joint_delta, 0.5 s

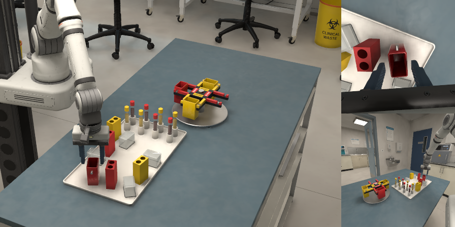R joints 52 41 99 0 41 23, 400 -442 91, -1 1 -100, -97 -25 0, 50. Torso joints 570. Base. Camera 920 -1674 1093, -18 83 -53, 97 23 3

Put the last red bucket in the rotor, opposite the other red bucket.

R500520504500475500500 B500500500
